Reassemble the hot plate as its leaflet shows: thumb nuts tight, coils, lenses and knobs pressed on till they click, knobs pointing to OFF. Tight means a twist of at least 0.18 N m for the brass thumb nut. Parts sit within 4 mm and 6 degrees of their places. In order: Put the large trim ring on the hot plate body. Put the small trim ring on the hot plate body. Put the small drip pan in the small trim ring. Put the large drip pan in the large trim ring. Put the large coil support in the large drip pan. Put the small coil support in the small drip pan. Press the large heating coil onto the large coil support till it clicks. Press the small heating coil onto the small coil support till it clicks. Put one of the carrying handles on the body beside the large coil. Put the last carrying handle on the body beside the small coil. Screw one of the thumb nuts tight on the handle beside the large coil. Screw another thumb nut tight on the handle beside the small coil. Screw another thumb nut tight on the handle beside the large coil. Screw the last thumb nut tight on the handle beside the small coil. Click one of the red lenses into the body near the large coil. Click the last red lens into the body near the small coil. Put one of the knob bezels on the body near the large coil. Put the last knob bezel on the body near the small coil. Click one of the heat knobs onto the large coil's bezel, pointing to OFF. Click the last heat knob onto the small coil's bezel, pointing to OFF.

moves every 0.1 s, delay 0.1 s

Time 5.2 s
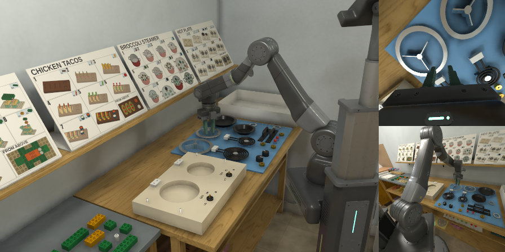C523 R518685664501600499587500550030e571571609

R500516514
R500514509501499500500
R501512505
R501510502500500500500
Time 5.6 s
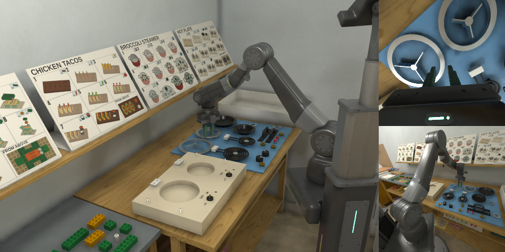C523 R517693670500600500585500553030e567578615

R501505500
hold
hold
hold
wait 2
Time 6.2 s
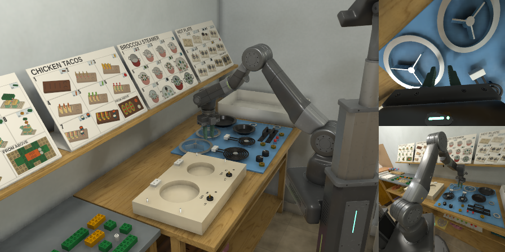C523 R517694670500600500585500553030e567579616

R501498498
hold
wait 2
R501504499
R501509500
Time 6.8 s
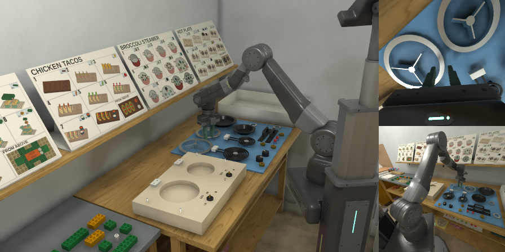C523 R517694670500600500585500553030e567579616

R501512500
R501512499
R500510499
R500507499
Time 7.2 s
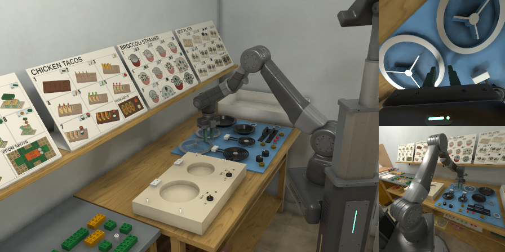C523 R517699670500600500585500553030e565581617

hold
hold
R501499499500500500470
hold
hold
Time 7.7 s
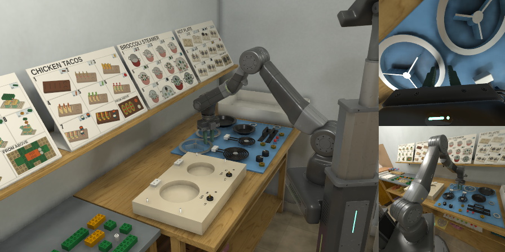C523 R517701670500600500585500553030e564582617

hold
hold
hold
hold
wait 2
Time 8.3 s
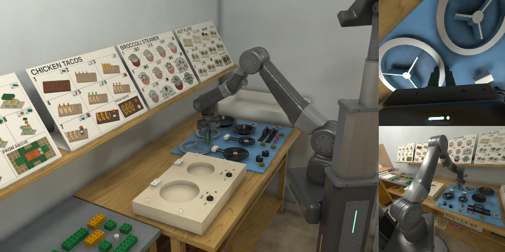C523 R517701670500600500585500553013e564582617

hold
R501490499
R501480499
R501470499
R500465498
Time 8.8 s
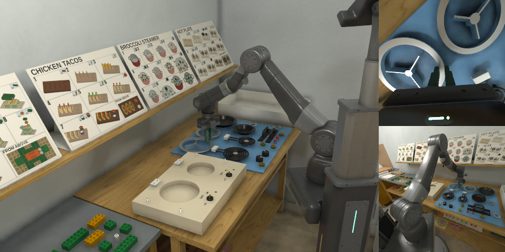C523 R517697670500600500585500553013e565580616

R498463490
R496463480500499500500
R493469468500497500500
R490476458500495501500
